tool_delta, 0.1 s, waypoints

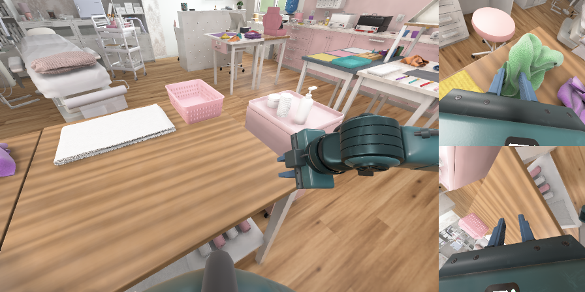R 159 317 296, -20 81 55, 0 56 -83, 28. L -903 413 282, -71 61 35, 38 -8 92, 31. Base. Head 0 40. Camera 1248, 0 64 77, 100 0 0

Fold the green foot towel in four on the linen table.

R500500500 L498498501501499501492 B500500500 E498500
